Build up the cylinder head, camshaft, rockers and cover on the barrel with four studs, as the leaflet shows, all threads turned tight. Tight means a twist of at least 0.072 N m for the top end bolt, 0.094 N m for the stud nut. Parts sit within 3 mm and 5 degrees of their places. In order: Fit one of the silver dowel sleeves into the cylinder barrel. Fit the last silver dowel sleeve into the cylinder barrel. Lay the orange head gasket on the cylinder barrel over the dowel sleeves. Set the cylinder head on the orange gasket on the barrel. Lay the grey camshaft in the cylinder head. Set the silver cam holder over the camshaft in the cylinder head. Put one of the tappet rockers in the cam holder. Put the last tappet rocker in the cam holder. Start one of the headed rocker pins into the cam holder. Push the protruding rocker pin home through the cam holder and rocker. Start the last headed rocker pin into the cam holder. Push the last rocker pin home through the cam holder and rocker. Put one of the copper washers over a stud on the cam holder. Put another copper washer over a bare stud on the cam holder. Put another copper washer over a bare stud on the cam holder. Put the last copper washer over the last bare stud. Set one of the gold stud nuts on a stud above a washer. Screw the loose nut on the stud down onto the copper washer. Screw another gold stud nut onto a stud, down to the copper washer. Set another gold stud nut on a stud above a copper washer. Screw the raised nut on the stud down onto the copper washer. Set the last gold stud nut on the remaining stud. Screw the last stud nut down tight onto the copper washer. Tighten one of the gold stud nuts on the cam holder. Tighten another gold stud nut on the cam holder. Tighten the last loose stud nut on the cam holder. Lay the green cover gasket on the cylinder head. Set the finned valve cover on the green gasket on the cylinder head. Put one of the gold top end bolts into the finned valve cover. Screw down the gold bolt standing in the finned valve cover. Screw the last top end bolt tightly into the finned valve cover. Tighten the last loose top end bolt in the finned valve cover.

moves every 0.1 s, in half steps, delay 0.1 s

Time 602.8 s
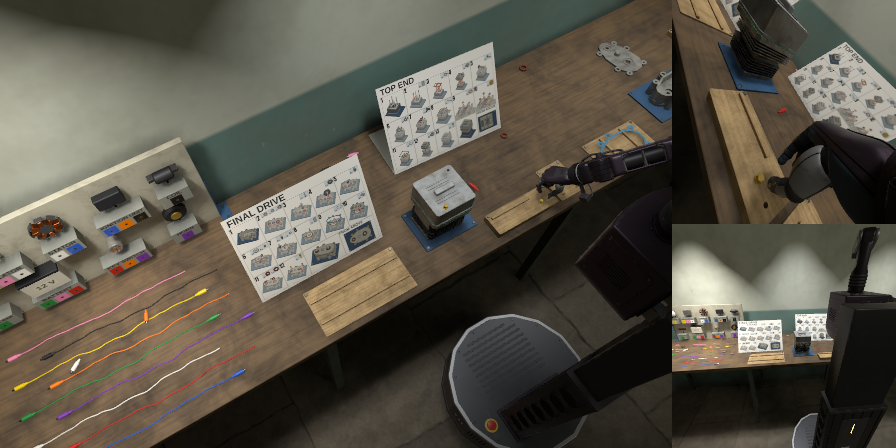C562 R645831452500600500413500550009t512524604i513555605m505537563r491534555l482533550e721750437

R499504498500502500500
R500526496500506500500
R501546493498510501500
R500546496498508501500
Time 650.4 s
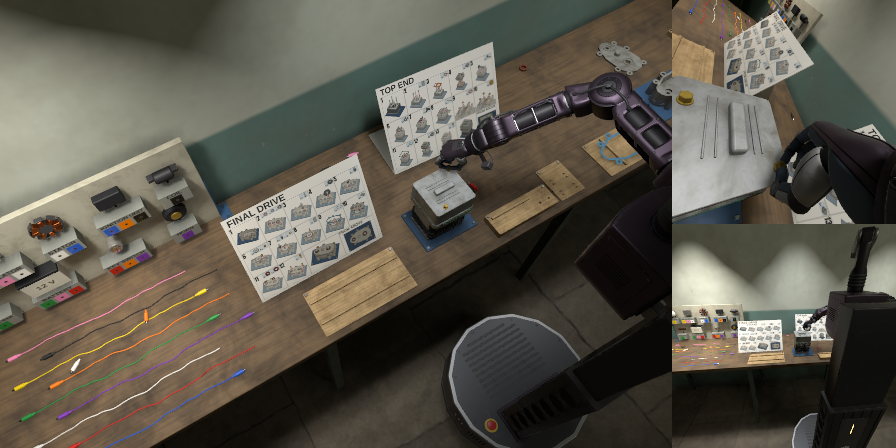C562 R568804458500600500403500525000t515530590i516548592m505536559r492534553l482533548e650728453

R503498496500518500500r500500498l500500498
R500498496500520500500i503482488m500500497r500500498l500500498
R500498496500520500500
R502500495500520500500m500500498r500500498l500500498
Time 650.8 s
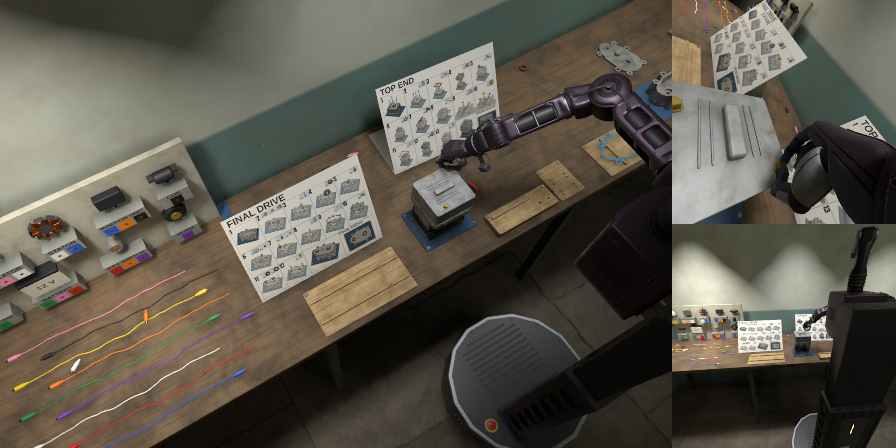C562 R568803458500600500407500536000t514530590i516548592m506536556r492534551l483533546e651729453

R503500496500520500500
R501500497500520500500m500501498r500501498l500501498
R501500497500522500500e492502497
R502500495500520500500
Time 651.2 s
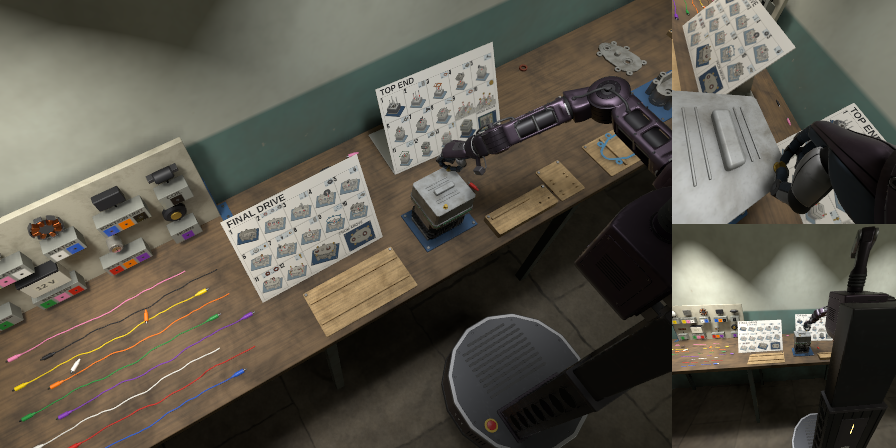C562 R569803457500600500413500550000t514530590i516548593m506537554r492534549l482533544e651731453

R500500496500516500500
Rr499501499l500501500
hold
hold
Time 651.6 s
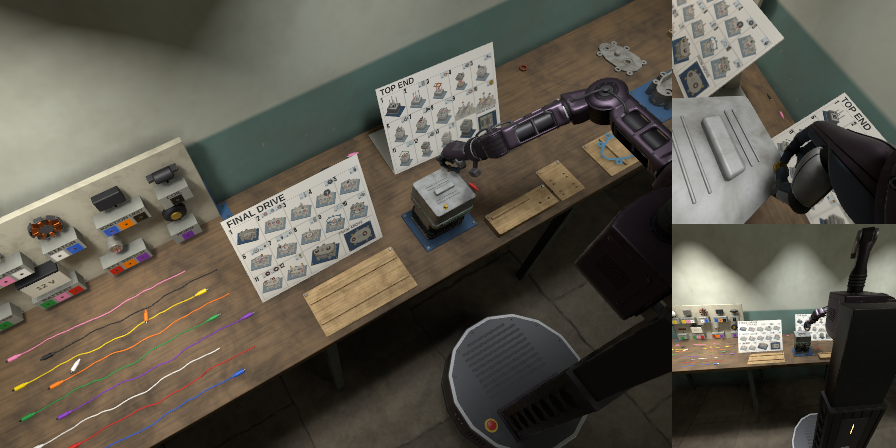C562 R569803457499600500419500559000t514530590i516548593m506537553r492535548l482534543e649732452

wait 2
R501500497502508499500
R500500496502516499500
R500500496500520500500
R500500496500520500500
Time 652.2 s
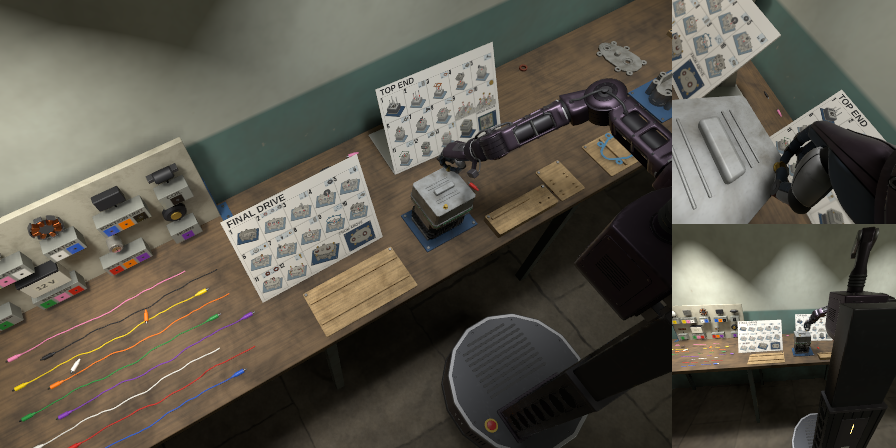C562 R569803457500600500423500564000t514530590i516548593m506537553r491535547l482535543e649732452

R500500496500520500500
R500500496500520500500
R500500496500520500500
R500500496500520500500
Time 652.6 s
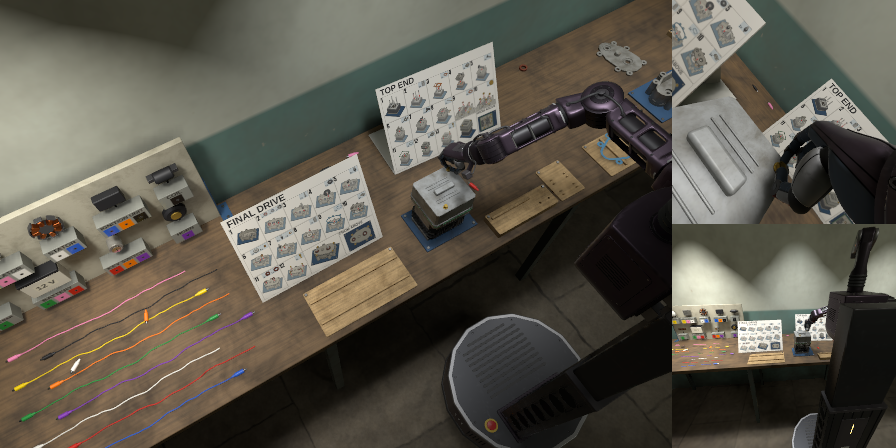C562 R569803457500600500434500575000t514530590i516548593m506537553r491535547l482535543e647734451

R500500496500520500500
R500500496500520500500e488498495
R500500496500518500500
R500500496499518498500
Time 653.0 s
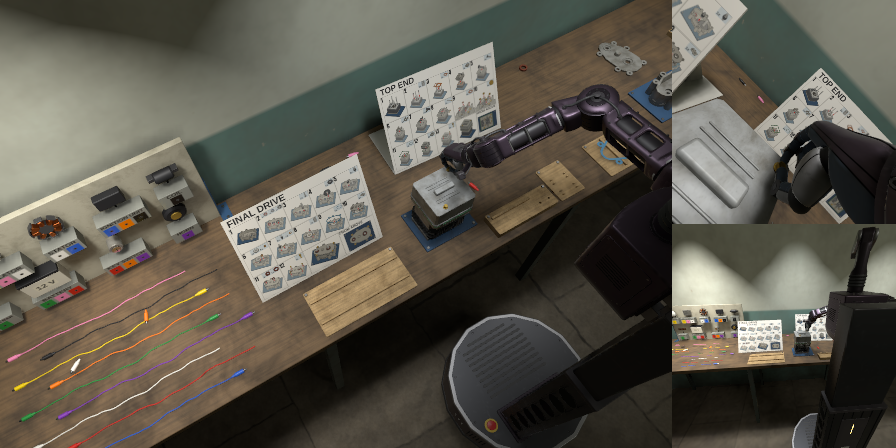C562 R569803457499600500446500584000t514530590i516548593m506537553r491535547l482535543e644734450

hold
R500500496500504500500
hold
hold
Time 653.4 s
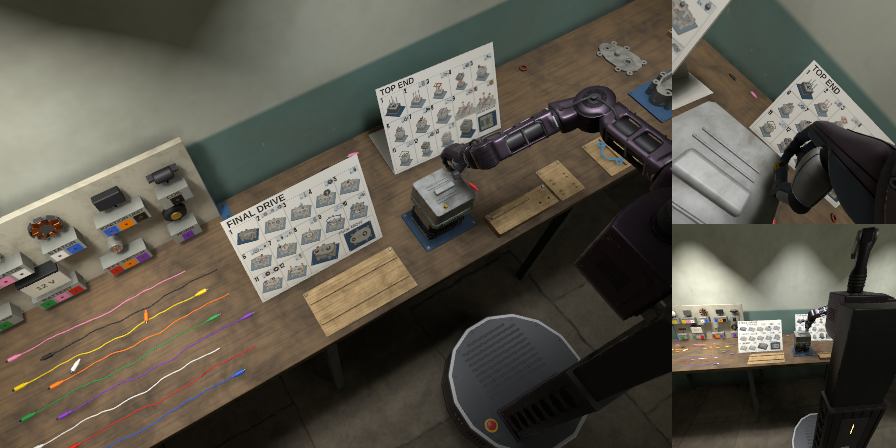C562 R569803457500600500453500588000t514530590i516548593m506537553r491535547l482535543e643735449

hold
R500500496500506500500
R500500496500512500500
R500500496500516500500
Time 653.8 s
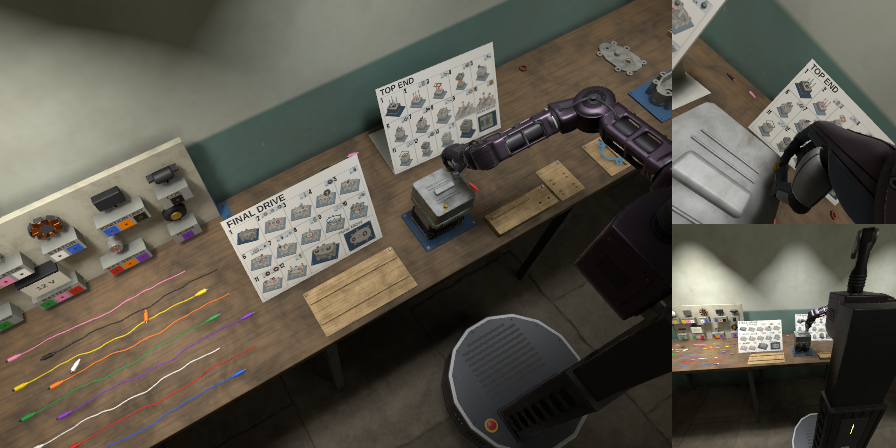C562 R569803457500600500456500590000t514530590i516548593m506537553r491535547l482535543e642735449

R500500496500516500500t504515491i504482486r500501499l500501499
R500500496500516500500
R500500496500516500500
hold
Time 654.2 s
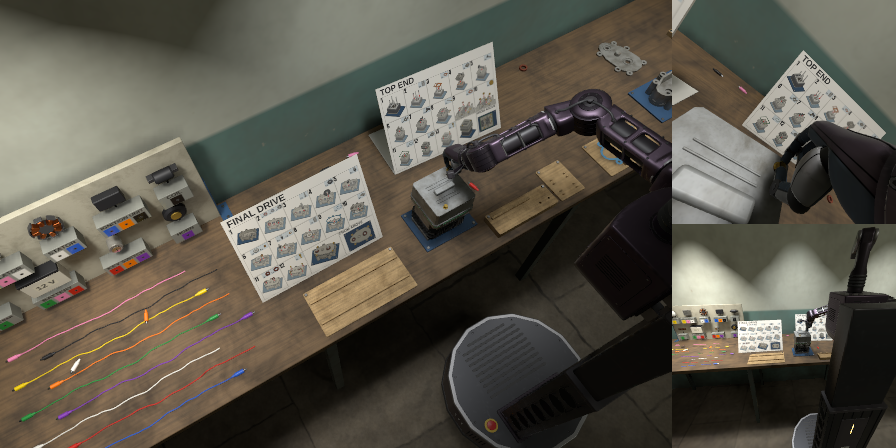C562 R569803457499600500467500594000t516530590i515548592m506537553r491536547l482536542e640736448

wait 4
Rt501508496i502490494
Rt500499500i500499500
Rt500498500i500502500
Rt500495500i499504500
Ri500504499
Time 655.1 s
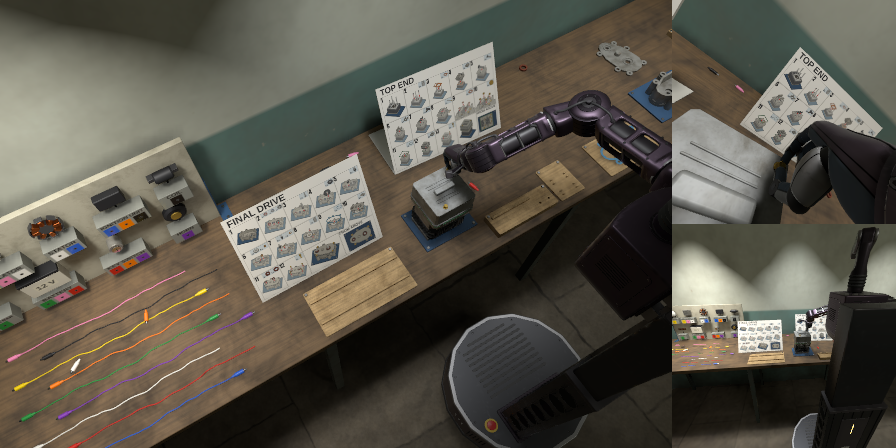C562 R569803457499600500469500595002t516529590i515549593m506537553r491536547l482536542e640736447

Rt500498500
Ri500503499m500500502r500500501l500499501
Ri500501500m500500505r500498505l501497503
Rt499500500m500499506r500499504l500499503
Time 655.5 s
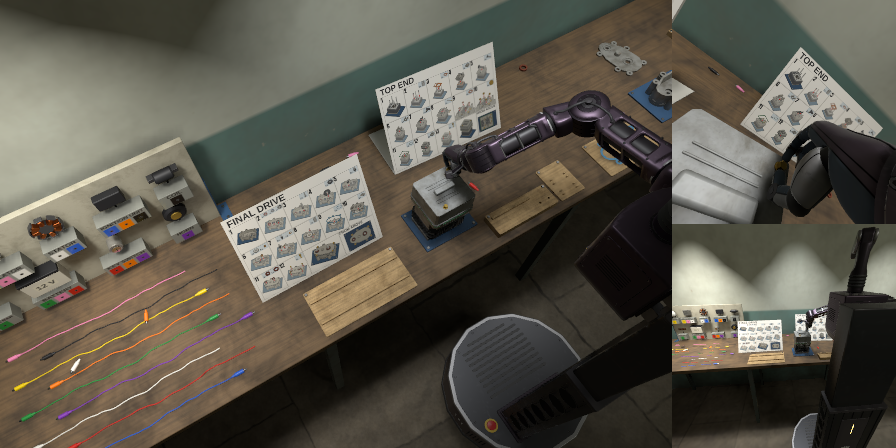C562 R569804457500600500469500595007t516526590i515553592m506537553r491536547l482535543e640736447

Rm500499506r500498504l501499505
R499492498500496500500m500500505r500499504
R499484498500484500500r500499504l500500503
R499484498500470500500r500501503e522478513
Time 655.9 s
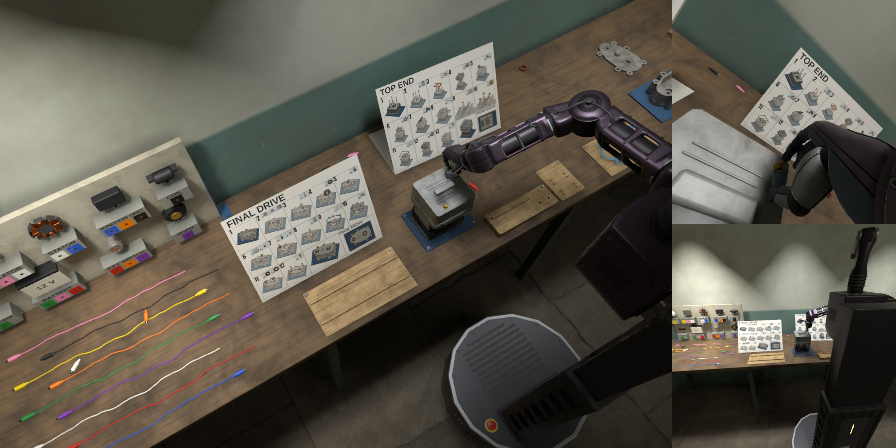C562 R569803457499600500468500595007t515526590i515554592m506536561r492534552l482533548e640736447

R502490499502458499500r500500502l500500501e528480515
R502496499502452499500r500500501e528486515
R499498498500450500500
R499498498498448501500
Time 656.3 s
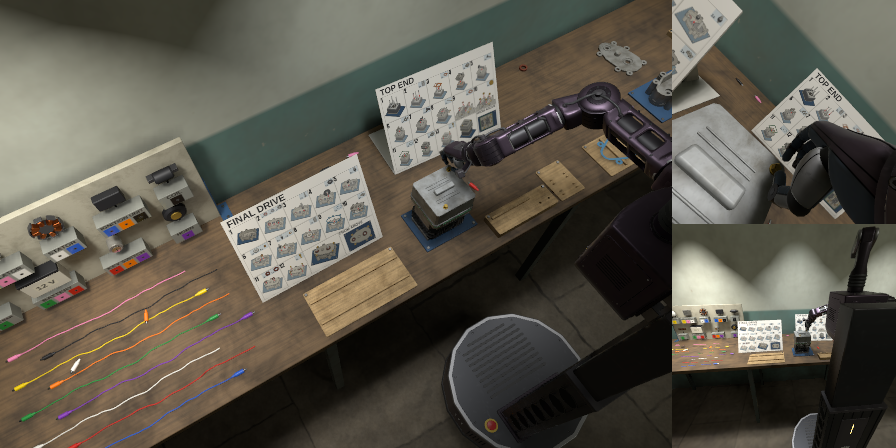C562 R569801457500600500442500582007t515526590i515554592m506537562r492534555l482533549e645732450

R499498498500448500500l500499501
R499498498500450500500
R499498498500450500500e512480505
R499504498500456500500
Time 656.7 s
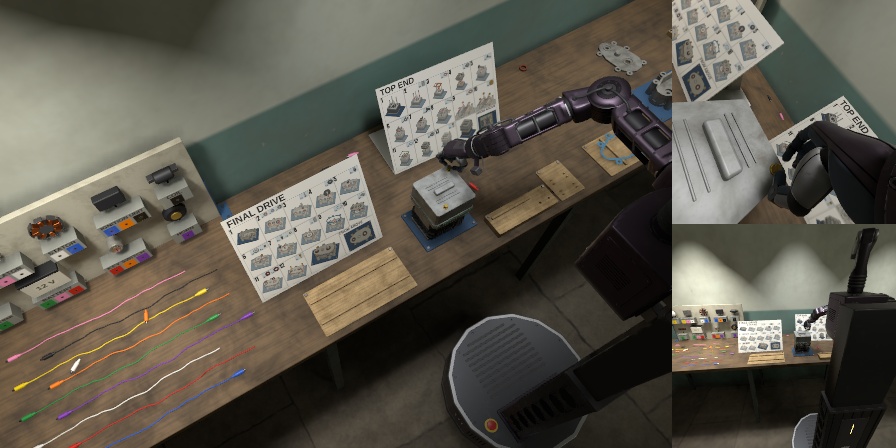C562 R569801457500600500416500554007t515526590i515554592m506537562r492534555l482533550e651731453

R499514498500470500500
R498516496500484500500
hold
hold
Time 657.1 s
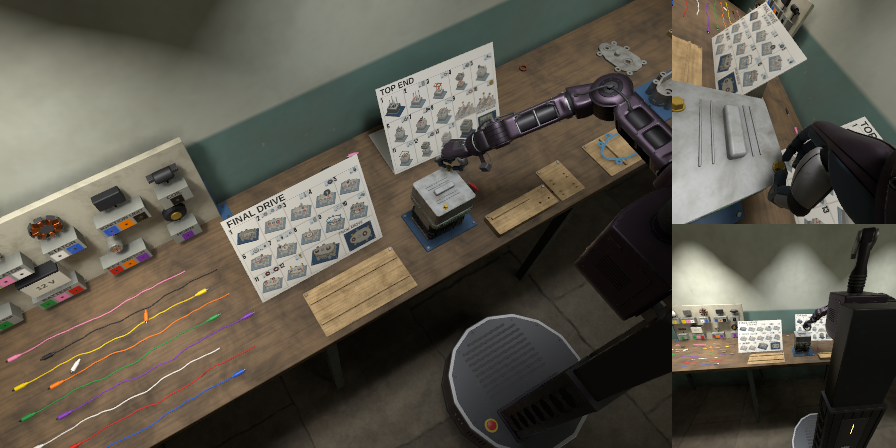C562 R569803457500600500405500532007t515526590i515554592m506537562r492534555l482532550e651729453

hold
hold
R499500498
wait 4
R498498496
hold
hold
hold
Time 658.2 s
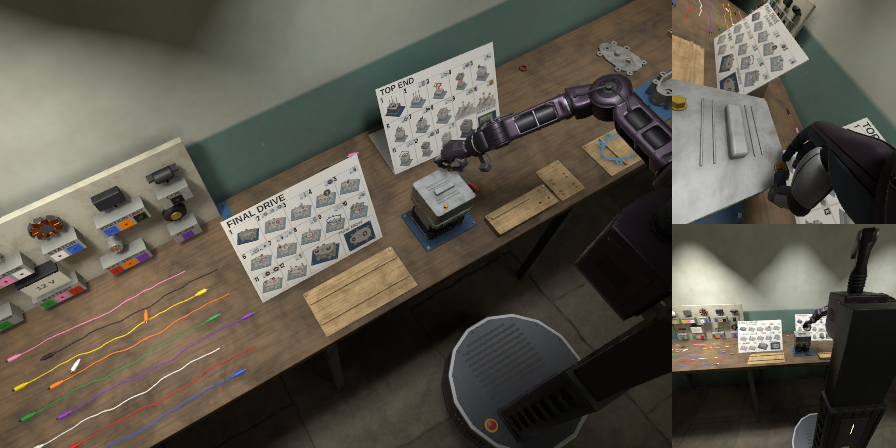C562 R568803457500600500405500532007t515526590i515554592m506537562r492534555l482532550e651729453

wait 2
Rt500504501i500495500
hold
Rt500503500i501494499
Rt500503500i501494500
Rt500501498i501497498
Rt501507495i502491494m500500498r500500498l501501498
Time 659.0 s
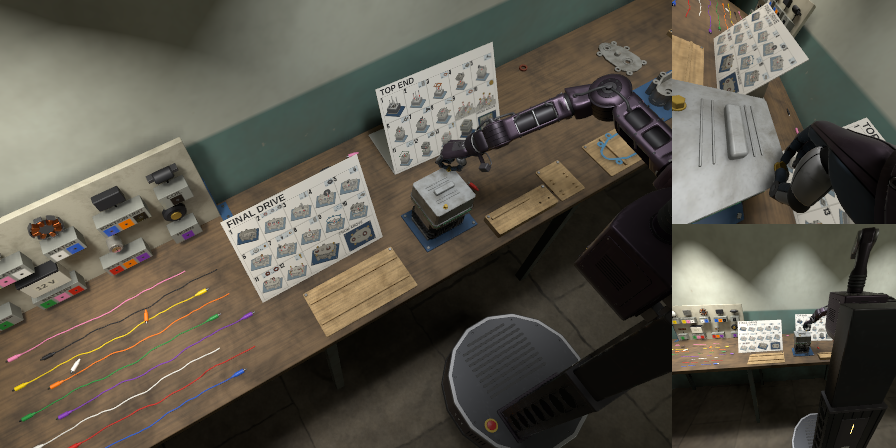C562 R568803457500600500405500532001t515529591i516548592m506537562r492534555l482532550e651729453

Rt502514491i503486490m500500497
Rt502515491i503484489r500500497
R501498497501504502500t502516491i503483489m500500497l500500498
R501498497501512502500r500500498
R501498497500518500500m500500497r500500498l500500498
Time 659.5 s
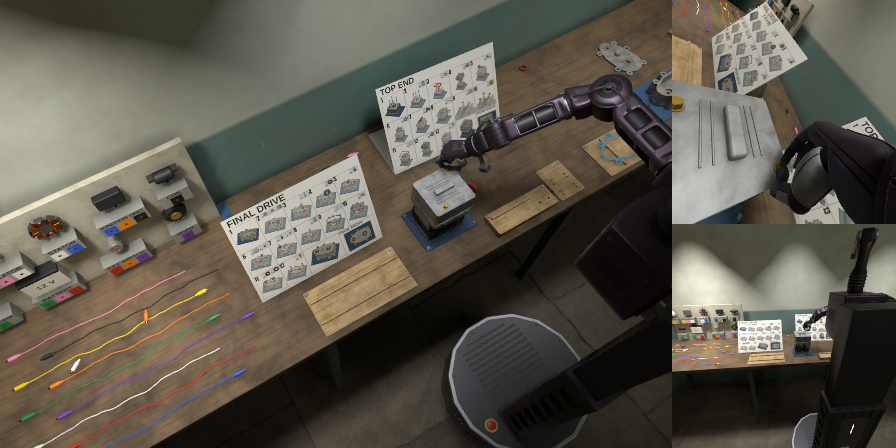C562 R568803457499600500406499534000t515530590i515548592m506537558r492534552l482533547e651730453

R501500497500522500500r500500498l501500498
R501500497500522500500
R501500497500520500500i504483488m500500498r500500498l500501498
R501500497500520500500
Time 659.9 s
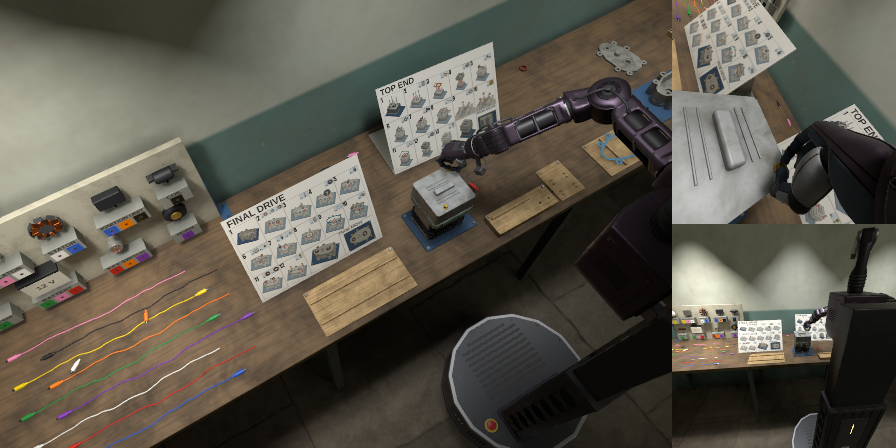C562 R568803457499600500413500549000t515530590i515548592m506537556r492533550l483533545e651732453

R501500497500520500500
R501500497500520500500m500500498r500501498l500501499
R501500497500520500500e489500497
R501500497500516500500
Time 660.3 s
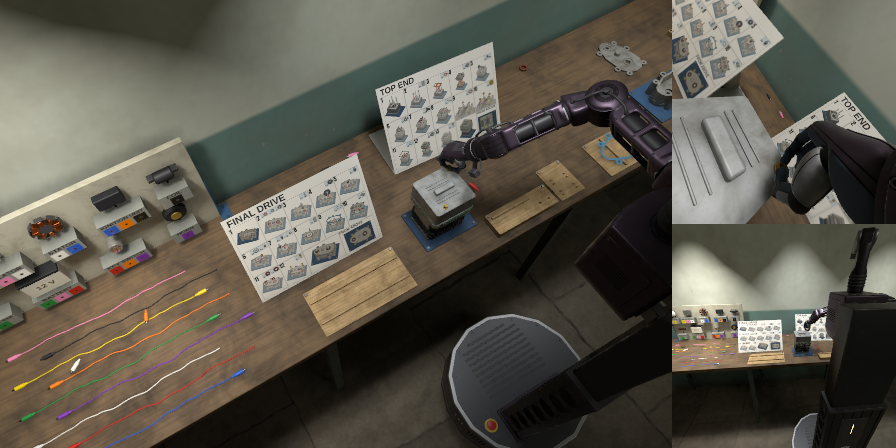C562 R569803457499600500421500561000t515530590i515548592m506537554r492534548l482535544e650733452

hold
Rm500501499r500501499l500500499
hold
hold
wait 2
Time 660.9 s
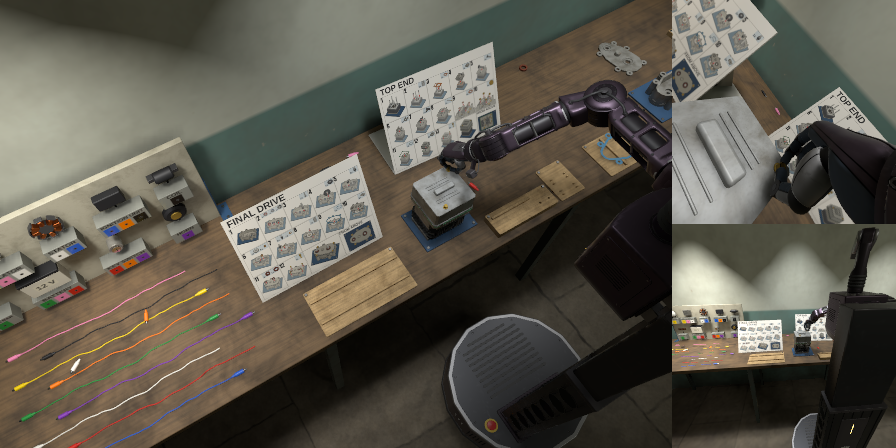C562 R569803457499600500424500565000t515530590i515548592m506538552r492535547l482535543e649733452

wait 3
R501500497500508500500
R501500497500518500500
R501500497502522499500
R500500496502522499500
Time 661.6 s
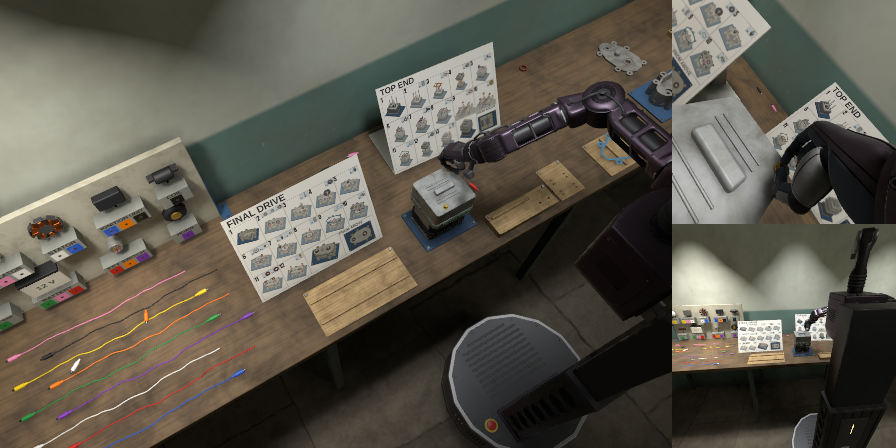C562 R569803457500600500430500571000t515530590i515548592m506538552r492535547l482535543e648734451

R500500496500522500500
R501500497500522500500
R501500497500520500500
R501500497500520500500
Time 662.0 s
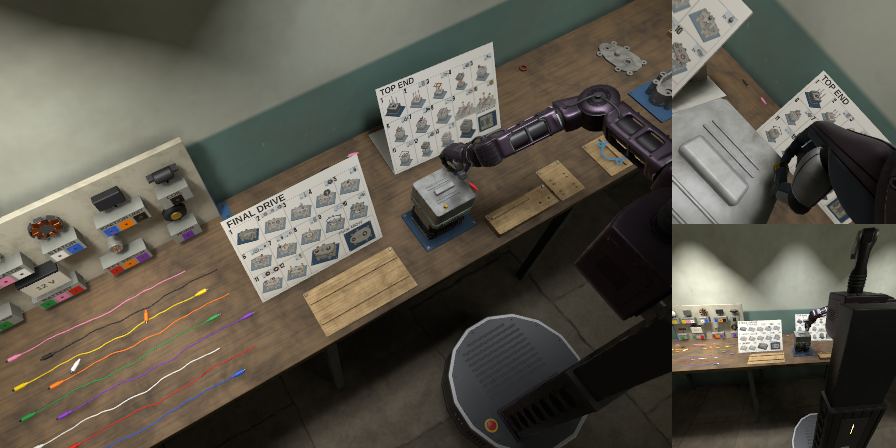C562 R569803457500600500443500582000t515530590i515548592m506538552r492535547l482535543e645735450

R500500496500522500500
R500500496500522500500
R500500496500520500500e487500493
R500500496500520500500
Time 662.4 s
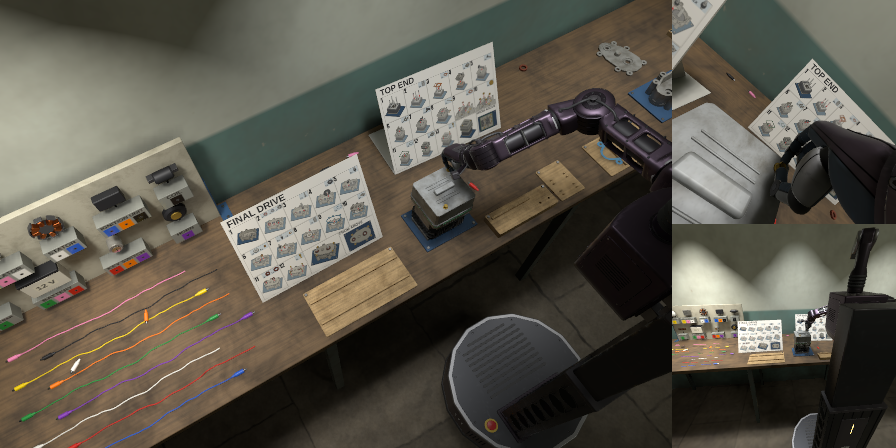C562 R569803457500600500457500590000t515530590i515548592m506538552r492535547l482535543e643736449

hold
R501500497500504500500
hold
hold
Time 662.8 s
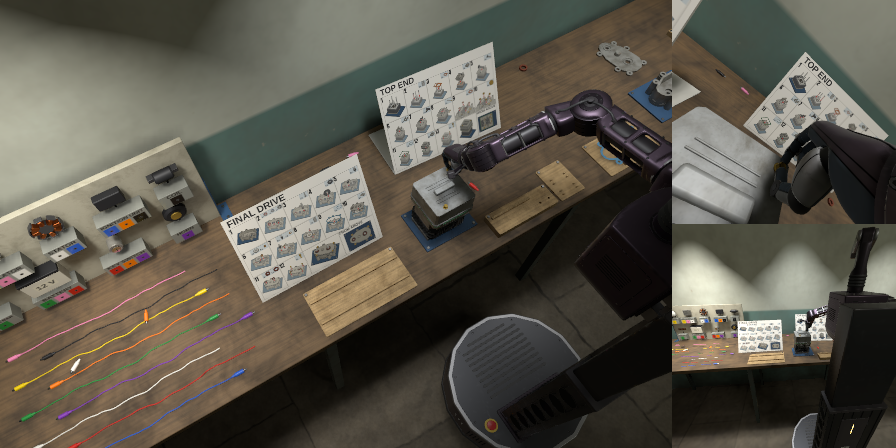C562 R569803457500600500464500593000t515530590i515548592m506538552r492535547l482535543e641736448

hold
Rt501508496i502490494
Rt499500500i500499500
Rt500498500i500502500
Rt500495500i499504500
Ri499504500
Ri500503500
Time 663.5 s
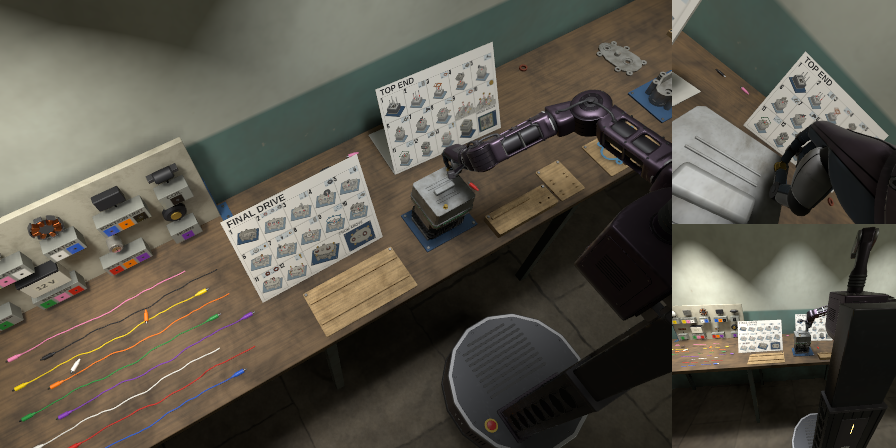C562 R569804457500600500463500593005t514527590i515551592m506538552r492535547l482535543e641736448

R498498496t500499500i500502499m500499504r500499503l500499501
Rm500499505l500498504
Rr500499506l500499503
Rm500500505l501499505
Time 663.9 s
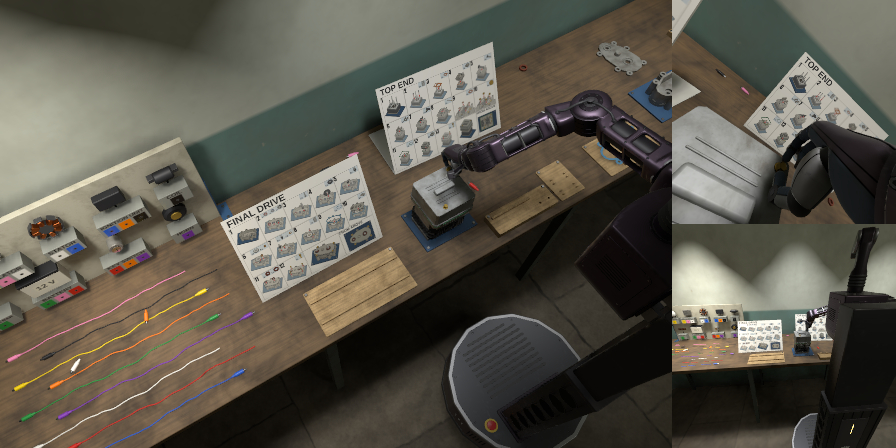C562 R569803457500600500463500593008t514525590i515553592m506537556r492534549l482533545e641737448

R499494498500494500500m500500505
R499484498500484500500r500500502l501499503
R501482497502472499500m500500503
R501490497502460499500r500500502l500500501
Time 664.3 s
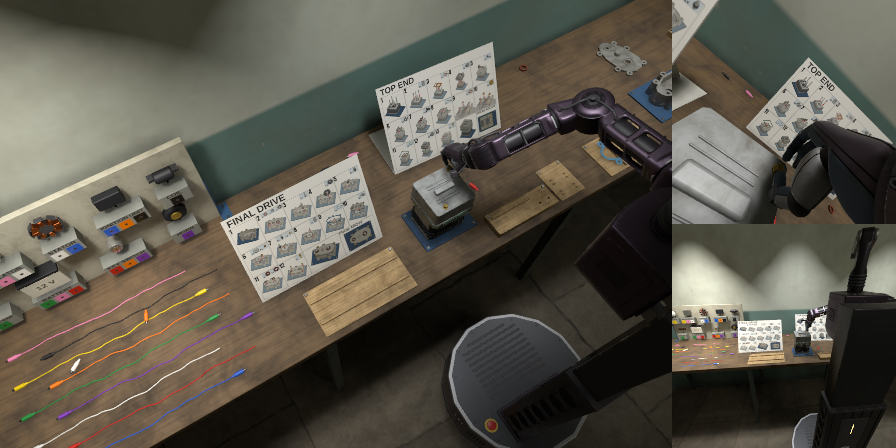C562 R569802457500600500456500590008t514525590i515554591m506537561r492534554l482533549e642735449

R500496500500452500500e532484515
R500498500500448500500
R499498498500448500500
R499498498500450500500
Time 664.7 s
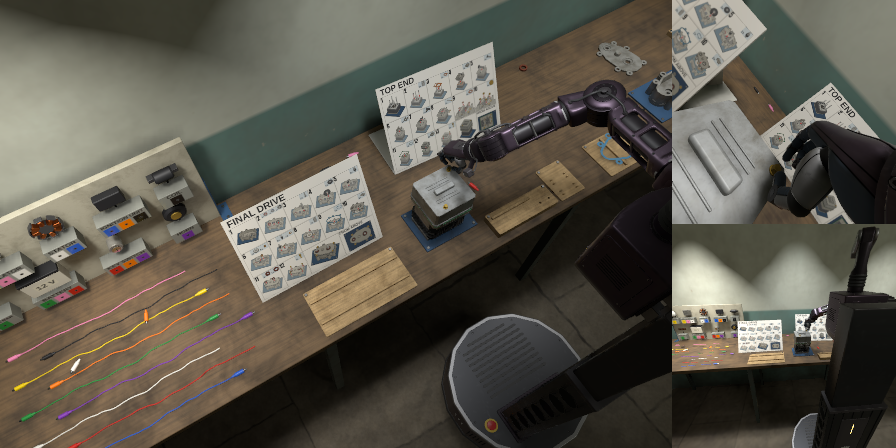C562 R569801457500600500427500568008t514525590i515554591m506537562r492534555l482533550e648733451

R499498498499450503500e515484508
R499500498498450501500
R499504498500458500500
R496514497500470500500
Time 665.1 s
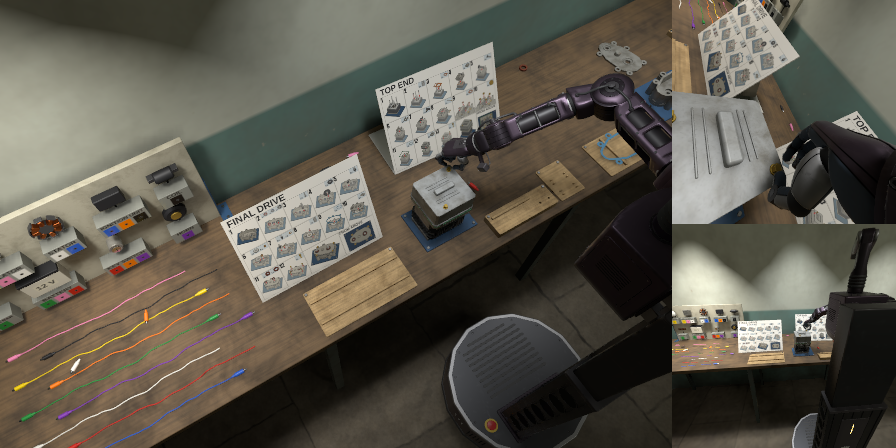C562 R569801457500600500407500537008t514525590i515554591m506537562r492534555l482533550e652729453

R499516498500484500500
hold
hold
hold
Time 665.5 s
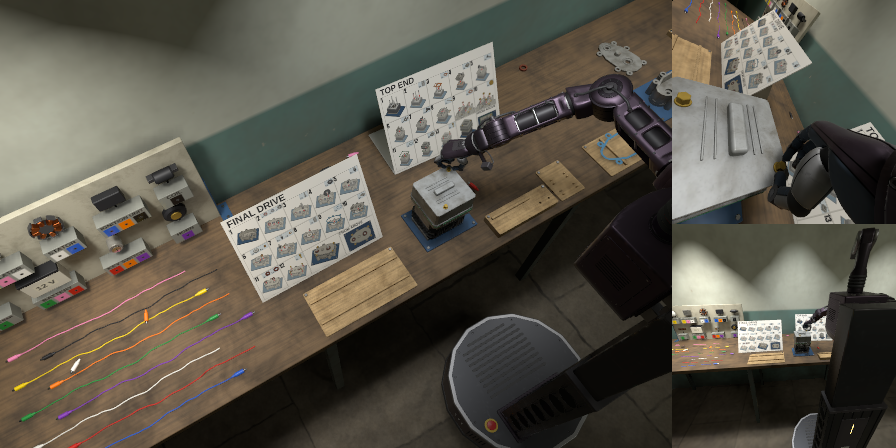C562 R569803458500600500404500527008t514525590i515554591m506537562r492534555l482533550e651730453

hold
R498500496
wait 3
Rt500504500i500495500
hold
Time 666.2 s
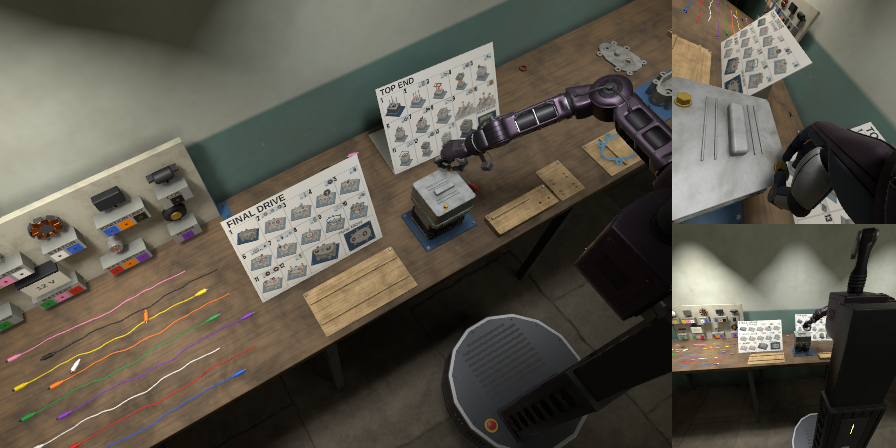C562 R568803457500600500404500527008t514525590i515553591m506537562r492534555l482533550e651730453

hold
Rt500502500i500497500
Rt500502501i500500499
Rt500498500i500499499
Rt501504497i501493496m500500499r500500499
Rt502511493i503487493m500500497r500500497l500500498
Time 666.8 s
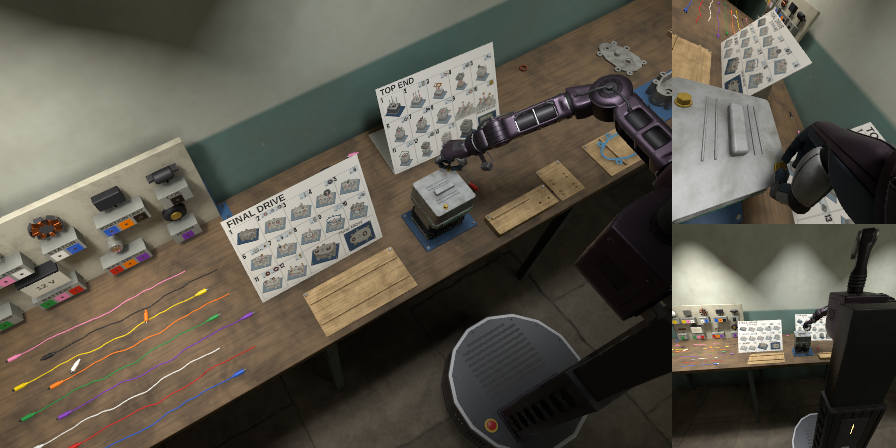C562 R568803457500600500404500527002t514529591i515550592m506537563r492534555l482533550e651730453

Rt502516491i503484490
Rt502514492m500500497l501500498
R501498497502504499500t502515492i504483490m500500497r500500498l501501498
R500498496502512499500r500500498
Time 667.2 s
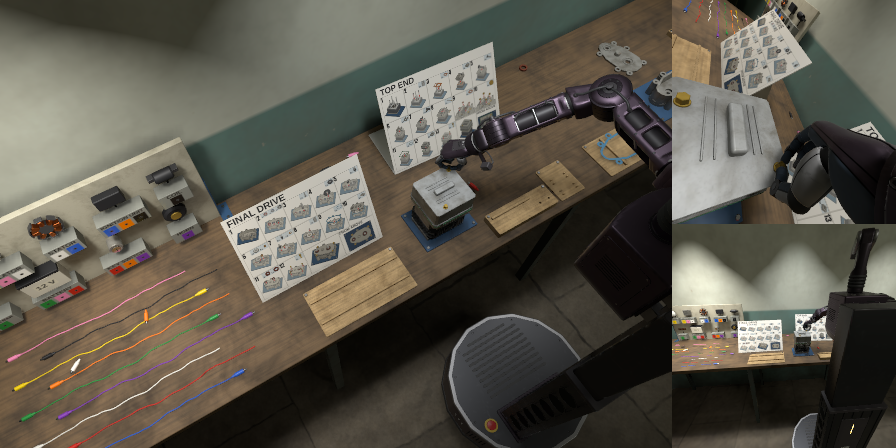C562 R568803458500600500404500528000t515530589i516549591m506537559r492534552l482533548e651730453

R500500496500518500500i503483489m500500497r499500498l500500498
R501500497500520500500t502515491r499500498l500500498
R503500496500520500500
R502500495500522500500m500500498r500501498l500500498
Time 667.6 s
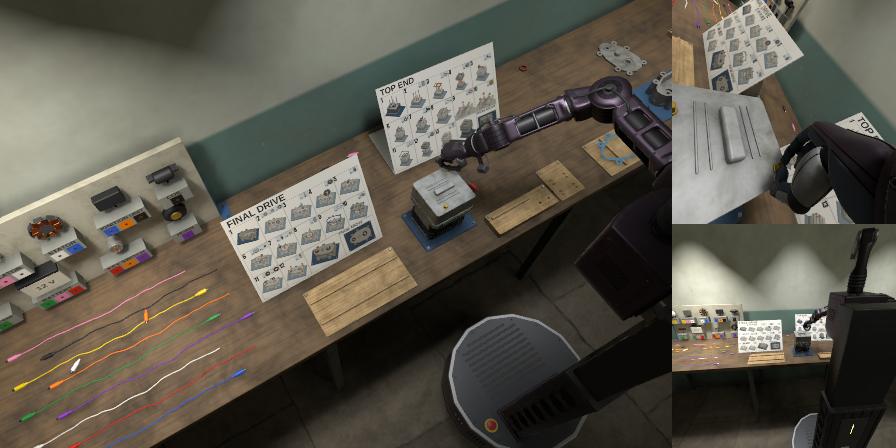C562 R568803458500600500408500540000t515530590i516548592m506537556r491534550l482533545e651731453

R500500496500522500500
R500500496500520500500
R500500496500520500500i504483488m500501498r500501499l500501499
R500500496500520500500
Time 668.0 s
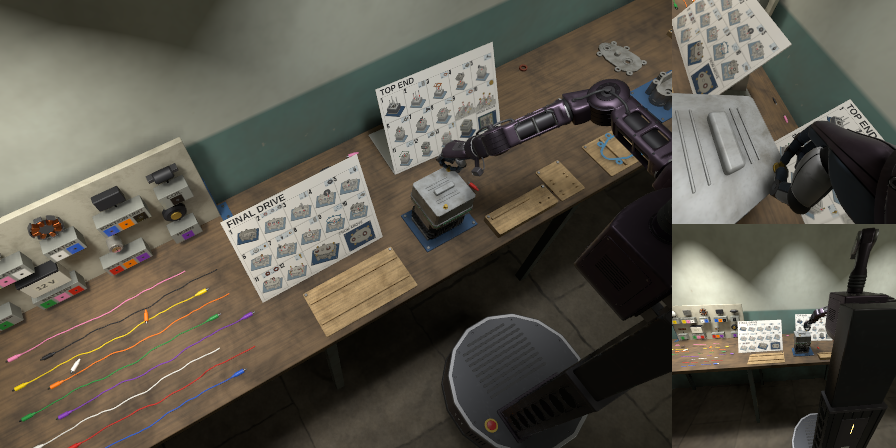C562 R569803458500600500416500554000t515530590i516548592m506537554r492535548l482533544e651733453

R500500496500516500500
hold
hold
hold
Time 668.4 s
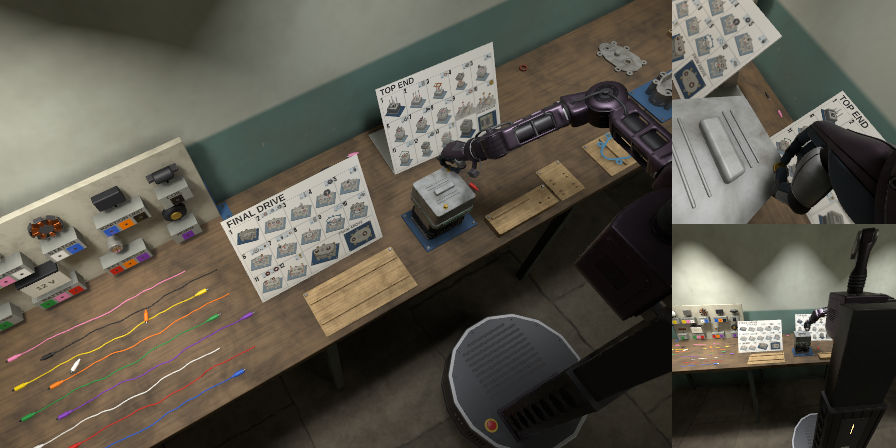C562 R569803457500600500421500561000t515530590i515548592m506538553r492535548l482534543e650734452

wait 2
R500500496500508500500e495496498
R500500496500516500500
R500500496500520500500
R500500496500520500500
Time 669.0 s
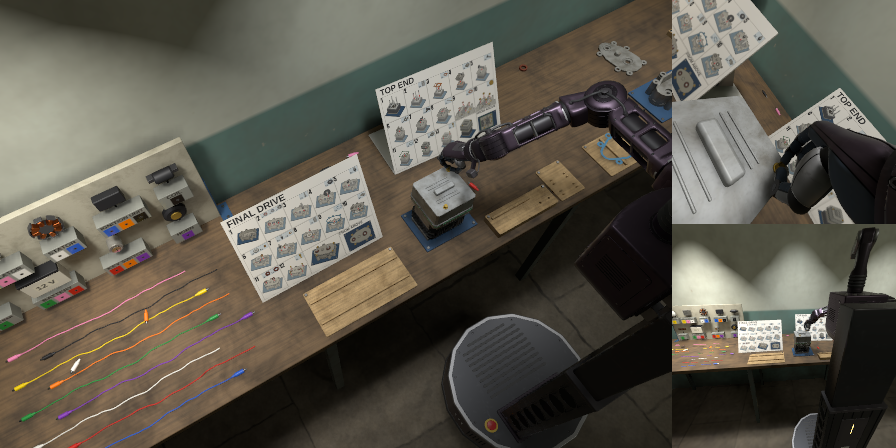C562 R569803457500600500425500566000t515530590i515548592m506538553r492535548l482534543e649734452

R500500496500520500500
R500500496500520500500
R500500496500520500500
R500500496502520499500
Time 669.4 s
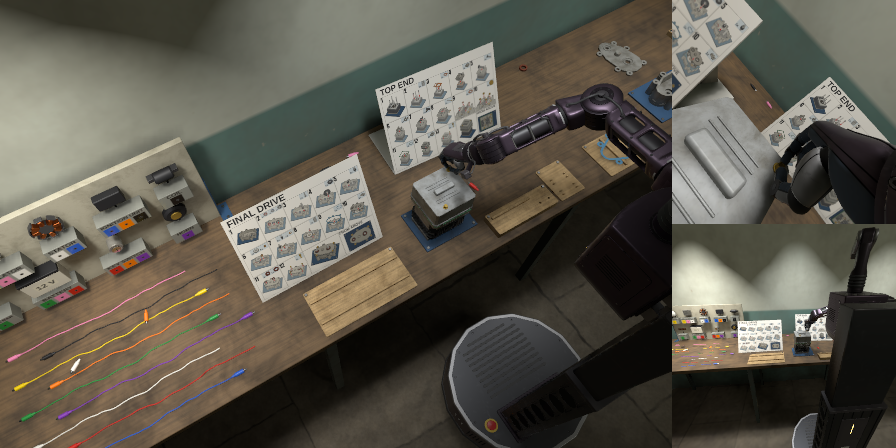C562 R569803457499600500435500576000t515530590i515548592m506538553r492535548l482534543e647735451

R500500496502520499500
R500500496500518500500
R500500496500520500500
R500500496500518500500
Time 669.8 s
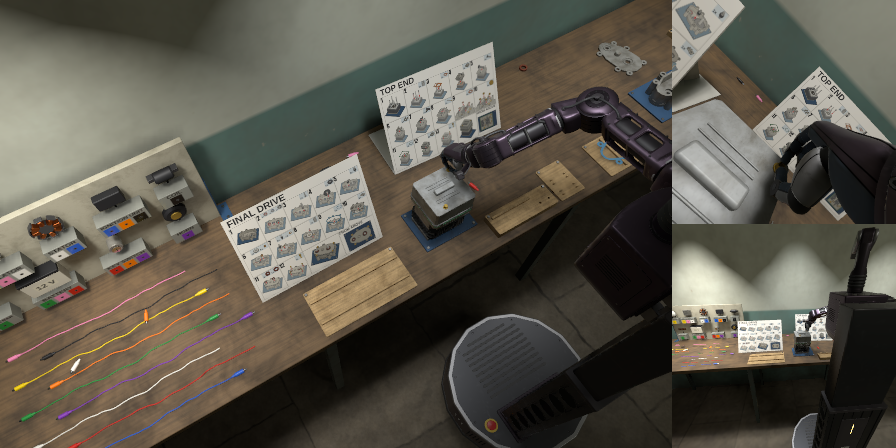C562 R569803457500600500447500585000t515530590i515548592m506538553r492535548l482534543e645736450

R500500496500512500500e494496496
hold
hold
hold
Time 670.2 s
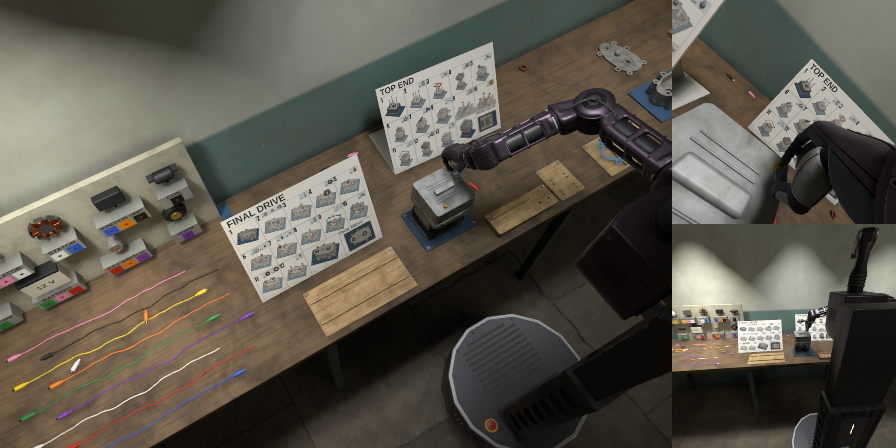C562 R569803457499600500455500589000t515530590i515548592m506538553r492535548l482534543e643736449

hold
R500500496500508500500
R500500496500516500500
R500500496500520500500
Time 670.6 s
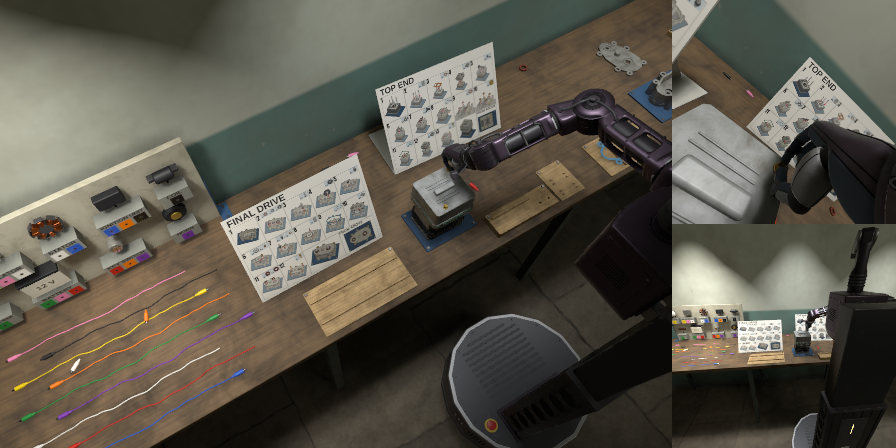C562 R569803457499600500459500591000t515530590i515548592m506538553r492535548l482534543e643737449

R500500496500520500500e478494491
R500500496500514500500
hold
hold
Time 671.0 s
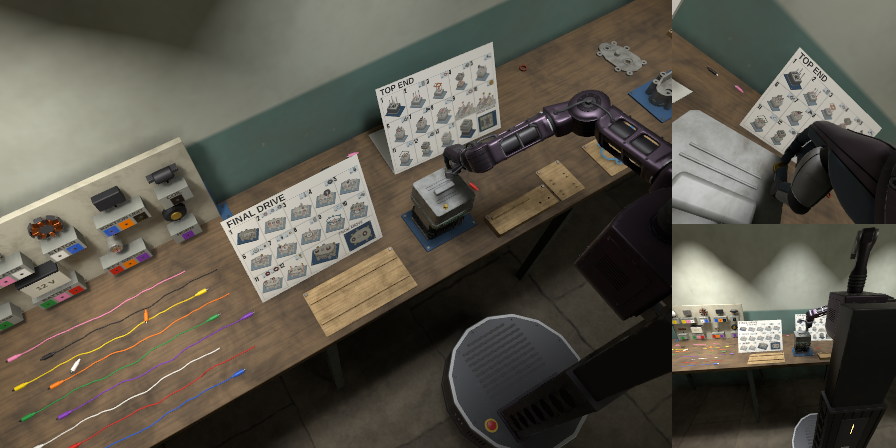C562 R569803457499600500470500595000t515530590i515548592m506538553r492535548l482534543e640736447

hold
Ri504483487r500501499l500501500
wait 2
Rt501508496i502490494
Rt499500500i500499500r500499500l500499500
Rt500498500i500502500
Rt500495500i499504500
Ri499504500
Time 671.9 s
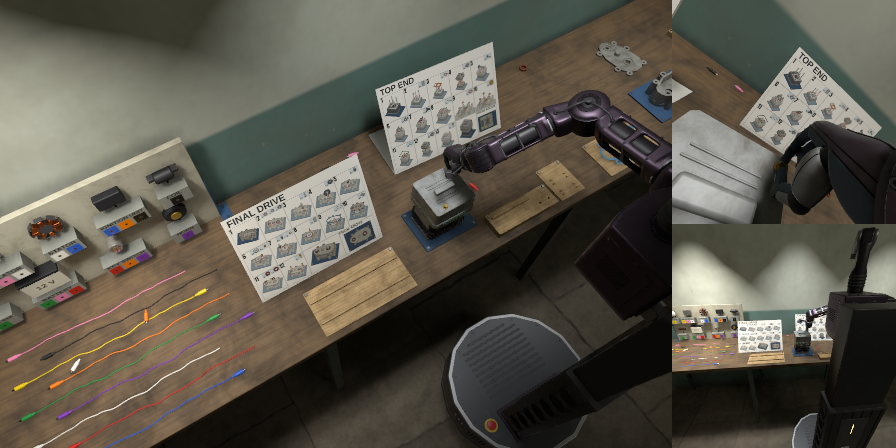C562 R569803457499600500470500595003t515529590i515550592m506538553r492535547l481534543e639736447

Rt500498500i500503500
Rm500499502r500500501l501500501
Ri500501499m500499506r500499503l501499504
Rm500499507
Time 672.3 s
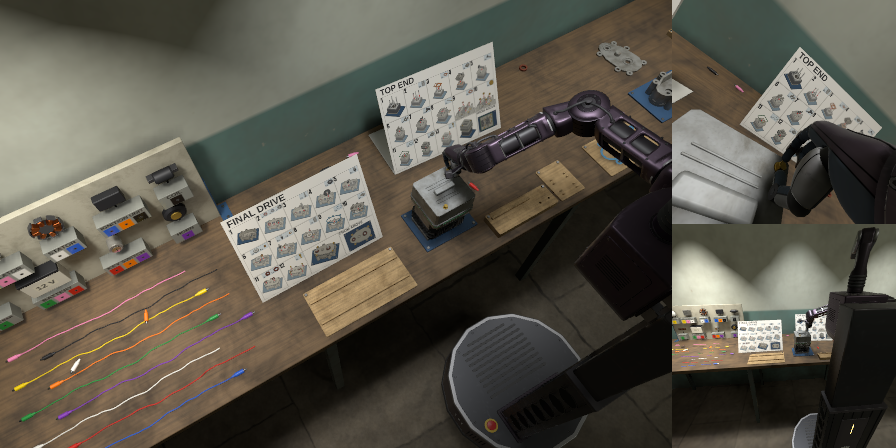C562 R569804457499600500470500595007t515526590i515553592m506537554r492535548l482534543e639736447

Rt500499500m500499506r500499506
R499494498502494499500m499500504
R499482498502482499500l500500501
R499480498500470500500r500500502l500500501
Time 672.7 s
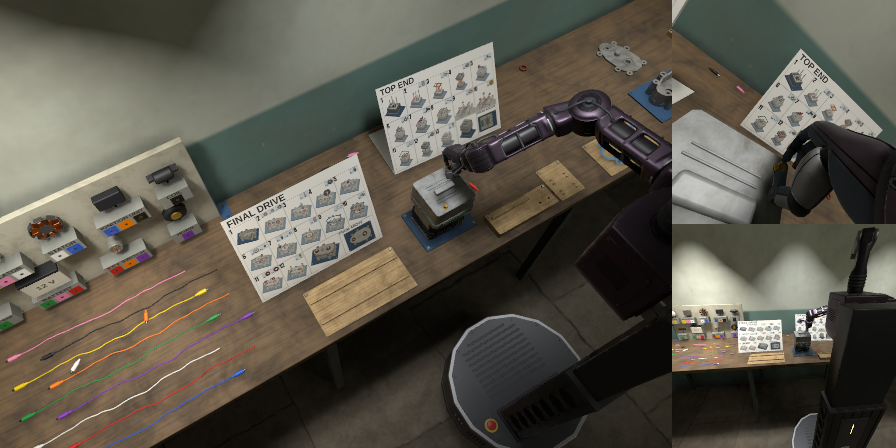C562 R569803457500600500466500594007t515525590i515554591m505536561r492534554l482533547e640736447

R501486497500458500500m500500501l500500501
R501494497500450500500l500500501
R499494498500446500500l500500501e532484515
R499494498500446500500l500500501
